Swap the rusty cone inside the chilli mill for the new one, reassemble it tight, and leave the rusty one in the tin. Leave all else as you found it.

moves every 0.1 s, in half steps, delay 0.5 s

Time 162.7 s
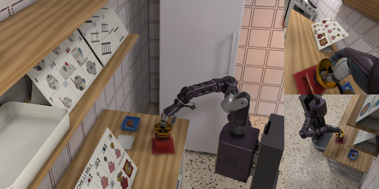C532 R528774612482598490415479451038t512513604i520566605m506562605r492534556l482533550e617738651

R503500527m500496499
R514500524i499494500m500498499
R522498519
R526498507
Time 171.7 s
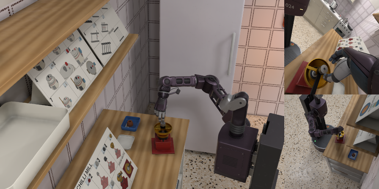C532 R521765615499600499472499404040t512513604i520565605m506566606r492534556l482533550e590732646

R503540495500502500500t500501500i500499500m499500500r499500500l500501500
R502534497i500501500m500501500l500500501
R501522498r500500501l500500501
hold
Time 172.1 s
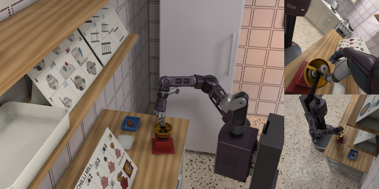C532 R520766615499600500473499404039t512513604i520565605m506565605r492534556l482533550e589732646

hold
hold
R500498496t500506500i500495500m500495500
hold
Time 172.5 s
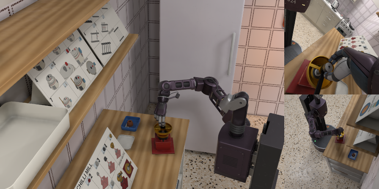C532 R521773614499600500472500404035t513516604i520563605m505564605r491534555l482533550e589735647

Ri500495500m500495500
Rt500505500i500495500m500495500
Rt500504500i500495500m500495500
Rt500499500i500495500m500495500
Rt500503499i500498499m500499499
